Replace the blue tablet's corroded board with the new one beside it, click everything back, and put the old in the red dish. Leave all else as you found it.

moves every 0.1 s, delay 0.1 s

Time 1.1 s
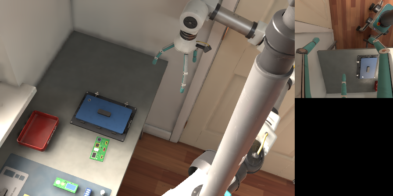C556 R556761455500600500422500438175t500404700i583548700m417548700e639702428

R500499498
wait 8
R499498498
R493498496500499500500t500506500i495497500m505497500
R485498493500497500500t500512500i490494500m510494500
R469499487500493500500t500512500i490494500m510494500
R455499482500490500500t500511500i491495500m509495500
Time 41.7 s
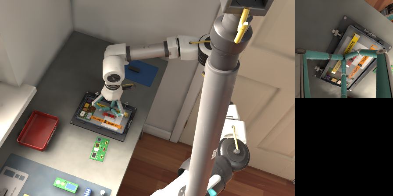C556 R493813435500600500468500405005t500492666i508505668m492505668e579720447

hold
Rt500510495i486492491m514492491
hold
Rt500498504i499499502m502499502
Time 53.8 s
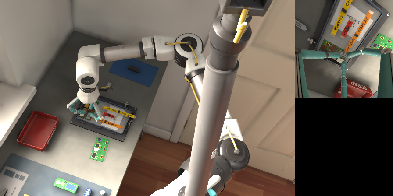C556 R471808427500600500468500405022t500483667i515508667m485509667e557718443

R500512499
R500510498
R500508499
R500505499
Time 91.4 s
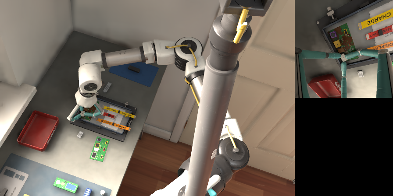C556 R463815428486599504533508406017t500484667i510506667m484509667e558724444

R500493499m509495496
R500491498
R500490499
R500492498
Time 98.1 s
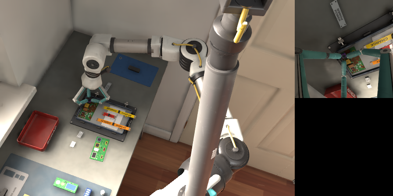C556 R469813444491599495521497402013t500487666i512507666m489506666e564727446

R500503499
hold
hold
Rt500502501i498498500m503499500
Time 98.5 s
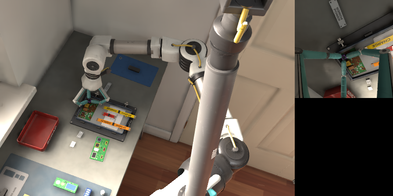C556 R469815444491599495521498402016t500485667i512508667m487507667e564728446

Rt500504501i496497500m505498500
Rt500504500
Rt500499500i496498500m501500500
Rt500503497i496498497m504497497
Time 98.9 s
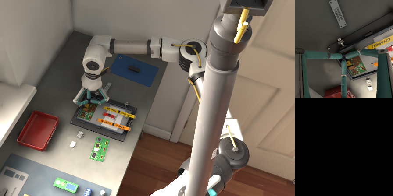C556 R469815444491599495521497402011t500488666i510505667m489506668e564728446

Rt500505497i495497496m506497496
Rt500505498i496498497m506497497
Ri495497497
R500499499t500505498i494496497m507496496
Ri493496496m508495495
Rt500506497m509495495
R500498498t500507496i492495495
Ri491495495m510494494
R500497498t500508495i490494494m511494493
hold
Rt500509495i489493493m513493492
R500496498
Rt500511494i488493492m514492491
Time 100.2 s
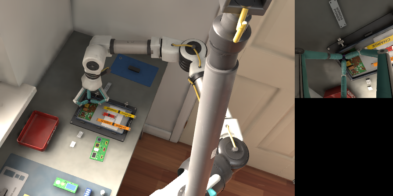C556 R469815445491599495521497402010t500489666i510506667m489506668e564728446

Ri487492491m515492490
R500497499t500512493i486492491m515491490
hold
Rt500513492i485491490m517490489
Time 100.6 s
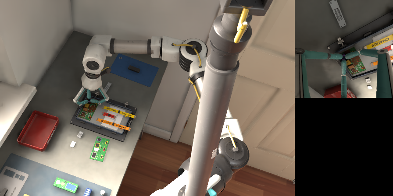C556 R469814444491599495521497402010t500489666i510506667m489507668e564727446

R500497499
Ri484491490m518489488
hold
hold
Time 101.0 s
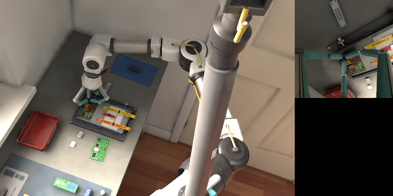C556 R469813445491599495521497402010t500489666i510506667m489507667e564727446

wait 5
R500496499t500512493i485492491m516490489
R500493501i487492492m515491490
R500490508t500511494i487493493m514491491
R501491518t500510494i488493493m514492491
R502494533m513492491
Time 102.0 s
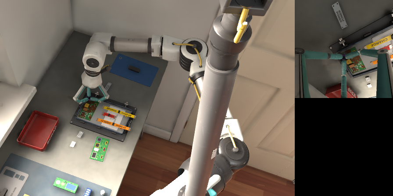C556 R469811447491599495522497402010t500489666i510506667m489507668e564726446

R502497546t500510495m513492492
R502498552501501500500
R502500550t500509495i489494494
R502505539
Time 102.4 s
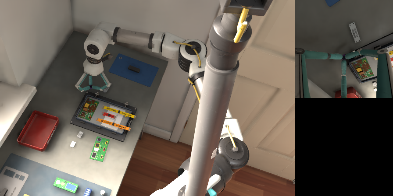C556 R469810464491599495521497402010t500489666i510506667m489507668e563728446

R502512526
R501514513
R500513504
R499510500
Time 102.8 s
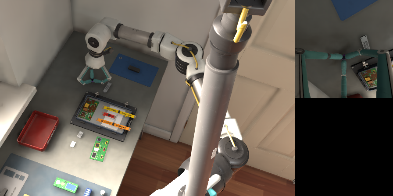C556 R470815471491599496521498402010t500489666i510506667m489507668e561731446

R500508498
R500504499
R500502498
hold
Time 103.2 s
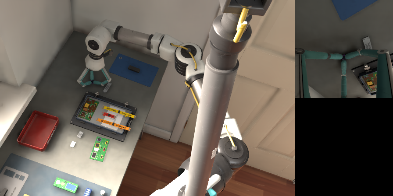C556 R470817472491599496521498402010t500489666i510506667m489507668e561733446

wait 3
Rt500505497i494497497m507496496
Rt500501500i499500500m501500500
Rt500499500i501500500m499500500
Rt500498500i502501500m498501500
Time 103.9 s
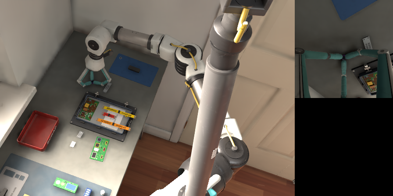C556 R470818471491599496521498402011t500489666i510506667m489507668e561733446

R500500499t500497500i503501500m498501500
Rt500496500i503502500m497502500
Rt500497500
Rt500498501i502502501
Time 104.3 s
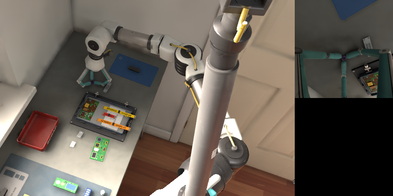C556 R470818471491599496521498402017t500485666i513507667m486508668e561733446

R500495499i502501500e498497499
R500491499
R500483497500498500500i501500500
R500477494501494500500
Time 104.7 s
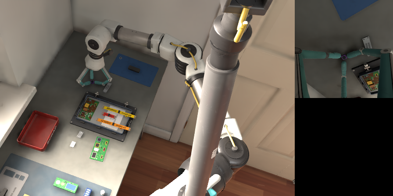C556 R470816472491599496521498402020t500484667i515508667m485509668e561731445

R499477489502485501500
R499482483504475501500
R498489478505466501500
R498495475506461501500
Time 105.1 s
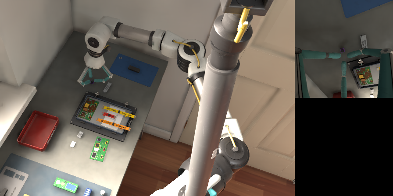C556 R469809467491600497545502411021t500484667i515508667m485509668e563727446

R497497473506458502500
R498498473506457501500
R498499473506457501500
R498499473506457500500
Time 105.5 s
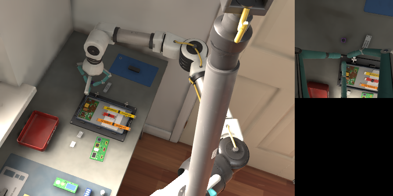C556 R468809458490599500583508445021t500484667i515508667m485509668e564727446

R498499472506457500500e501498500
R498499472506457500500
R497499473507458500500
R497499473507458500500
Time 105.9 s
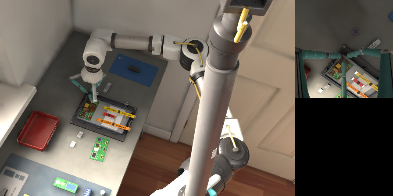C556 R468809450489599501599511488021t500484667i515508667m485509668e564726446

R497499474506459500500
R498499475506462499500
R499499480505469499500
R499499486503479499500
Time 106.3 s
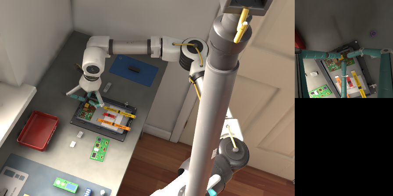C556 R467809442488599504593509536021t500484667i515508667m485509668e564726446

R499498492502489500500
hold
R500499498
hold
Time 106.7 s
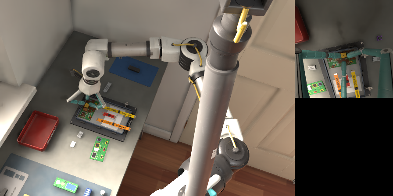C556 R467809439488599505587508549021t500484667i515508667m485509668e563725446

hold
R500503499
R500508499499500499500
R500512499
R500512499
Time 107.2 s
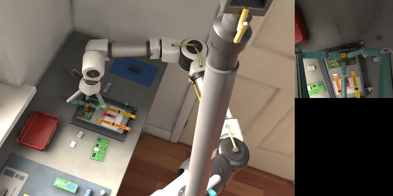C556 R467811439489599504587508549021t500484667i515508667m485509668e563727446

R500510499
R500508498
R500505498
R500503499
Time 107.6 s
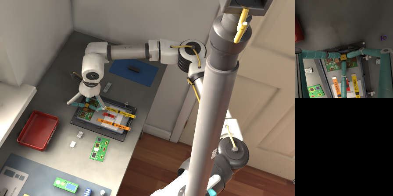C556 R467815439489599503587508549021t500484667i515508667m485509668e563728446

Rt500499500
hold
Rt500499501
R500501499
hold
Ri498499500m502499501
Ri496498500m504498501
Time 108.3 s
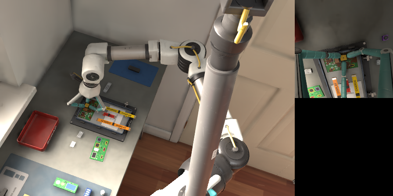C556 R467815439489599503587508549020t500484667i515508667m486508667e563729446

Ri496498500
Ri496498500m504498501
Ri496497500m504498501
Rt500503499i496498498m503498499
Rt500504498i495497497m504497497
hold
Rt500504498i494497496m505497497
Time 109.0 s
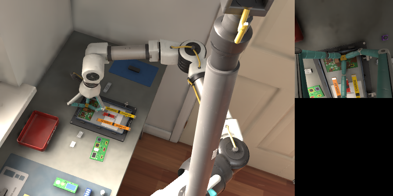C556 R467815439489599503587508549014t500485666i511506668m489506667e563729446

Rm506497497
R500500499t500504498i493496495m507496496
hold
Rt500506498i491495495m509495496
R500499499
Rt500507497i490494494m510494495
Rt500508496i489494493m511494493
R500499499
R500498499t500509495i488493492m512493492
Ri487492491m513492492
R500497499
Rt500511494i486491490m515492491
hold
R500496499t500512493i484491489m516491489
hold
Rt500513492i483490488m517490488
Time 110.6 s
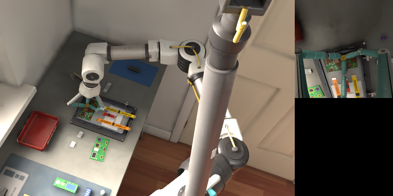C556 R467815439489599503587508549014t500485666i511506668m489506667e563729446

R500495499
Rt500514492i481489487m519489488
hold
R500499498t500515491i480488486m520488486
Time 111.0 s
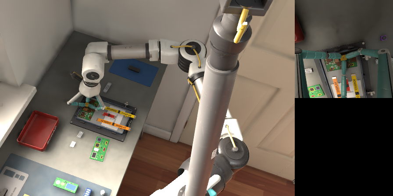C556 R467814440489599504587508549014t500485666i511506667m489506667e563728446

R500498498
Rt500516490i479488485
hold
R500498499
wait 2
R500495499t500514492i482489488m518489488
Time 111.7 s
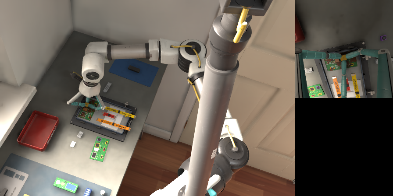C556 R467814439489599504587508549014t500486665i511507667m489507667e563728446

R501492499t500512493i484490489m516490489e502495500
R507490503t500511494i485491490m515491490
R515491508t500510495i486492491m514491491
R526494516t500509496m513492492
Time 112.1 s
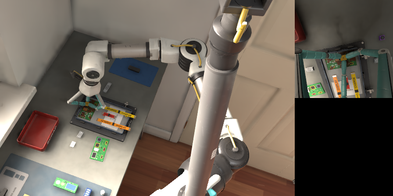C556 R468811440489599504587508549014t500485665i511506667m489507667e565726446

R537497523i487493492
R544498528m512493492
R548498531500501500500t500509496m512493493
R549499531t500508496i488493493
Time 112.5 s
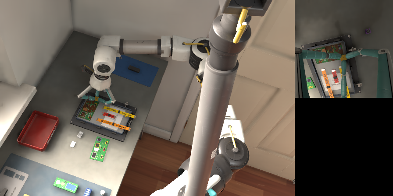C556 R479811447489599504587508549014t500485666i511506668m489506667e576726448

R548501530e545503500
R542506525i488494493e539503498
R533511520m511493493
R520513512
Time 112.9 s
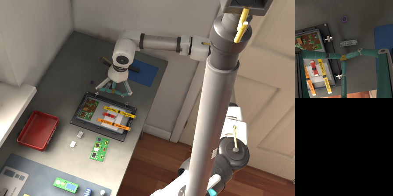C556 R497812459488599503587509548014t500485666i511506668m489506667e594727448

R510513506
R503510501
R501507499501501500500
R500504498
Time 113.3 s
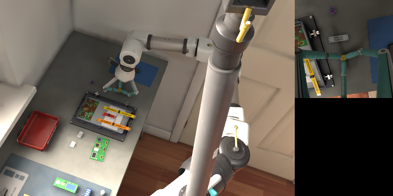C556 R501816462489599503587508548014t500485666i511506668m489506667e596729448

R500502499
R500501499500500500500
hold
hold
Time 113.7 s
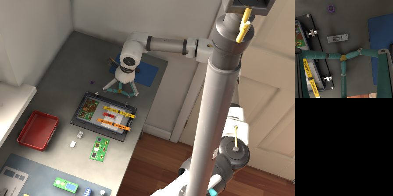C556 R501818462489599504588508548014t500485666i511506668m489506667e596730448

hold
Rt500506497i491495495m509495495
Rt500502499i497498499m503498499
Rt500499500i501500500m499500500
Rt500498500i501501500m499501500
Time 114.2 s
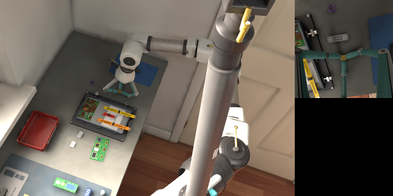C556 R501818462489599504588508548014t500485666i511506668m489506667e596730448

Rt500498500i502501500m498501500
Rt500498500i502502500m498501500
Rm498501500
hold
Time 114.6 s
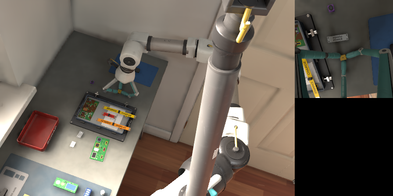C556 R501818462489599504588508548018t500483666i513508668m487507667e596730448

R500498499t500501500
R500494499
R499489498
R496481495501498500500t500500501i502501500m498501500
R490475491501494500500
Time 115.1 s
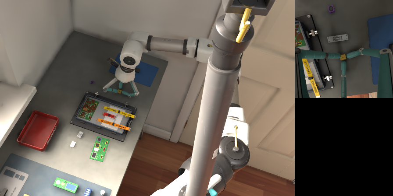C556 R501817462489599504588508548019t500483666i513508668m486508667e597729448

R480475483502488499500t500499501
R470481476504482499500
R460489468505476498500
R455494464505473499500e456495501
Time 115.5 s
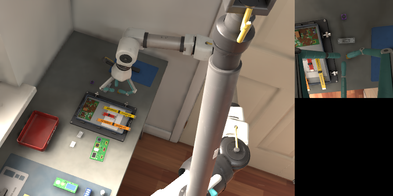C556 R493809456489599505579506561022t500482667i515509668m484509667e588726448

R452497462505471498500e453496499
R453499462506471498500e451495496
R455498464506472498500
R459499466505475499500
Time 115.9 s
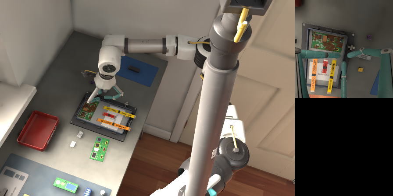C556 R479808445489599507557501582022t500482667i515509668m484509667e575724448

R468499473504481499500
R478499482502487499500
R489498490501493500500
hold
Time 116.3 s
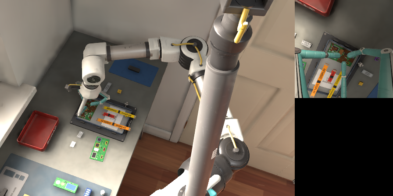C556 R466808435489599509534495594022t500482667i515509668m484509667e561723445

hold
R500499499
hold
hold
R500503499t500503499i496498498m503498499
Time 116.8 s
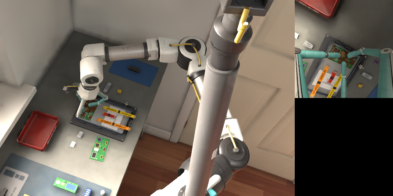C556 R466808435488599509532495595022t500482667i515509668m484509667e561723445

R500508499501500500500t500501500i499499499m501500500
R500512499t500503499i496497498m504498499
R499512499t500499501i501500501m500501501
R499510498
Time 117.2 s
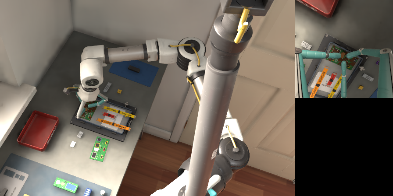C556 R466812435488599510532495594016t500485667i512507666m487507667e561725445

R500508498t500499501
R500506499m499500500
R500503499
R500501499
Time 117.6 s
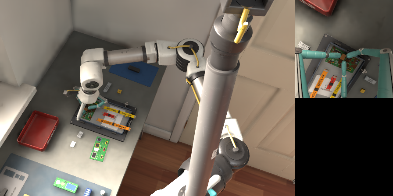C556 R466814435488599510532495594019t500484668i514508667m486508668e560727445

hold
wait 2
Rt500505500i496498500m504498500
hold
Rt500505500i496498500m504498500
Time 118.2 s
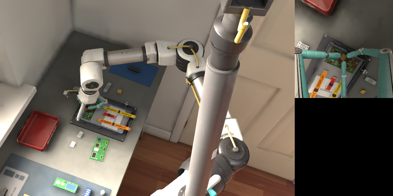C556 R466815435488599510532495594015t500486668i512507668m488507667e560727445

Rt500501499i498499499m502499499
Rt500504497i494496496m505497496
Rt500507495i490494493m509495494
R500499499i491495494
R500498499t500504498i492496495m507496496
R500497499
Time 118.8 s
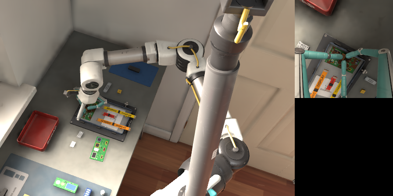C556 R466814435488599510532495594011t500489666i512506668m489507667e560727445

R500495499
R500493499
R500491499
R500490498
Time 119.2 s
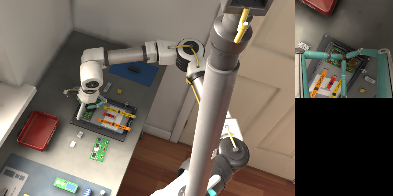C556 R466813435488599510532495594011t500489666i512506668m488506667e561726445

R500490498
R500492498
hold
hold
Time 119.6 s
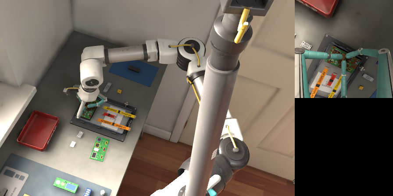C556 R466810435488599510532495594011t500489666i512506668m488506667e561725445

hold
R499495499
R498491500
R490489503
R480490508
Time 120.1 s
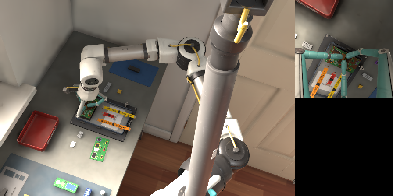C556 R465808435488599510532495594011t500489666i512506668m488506667e560724445

R466494515
R455497520
R451500521
R455502519m508496495
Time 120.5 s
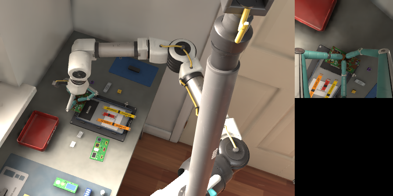C556 R451807442489599509532495595011t500489666i512506668m488506667e548726441

R467509514t500505497i491495495m509495495
R480516508t500506497i490495494m510495494
R491519504t500504498i493496496m507496496
R497516501
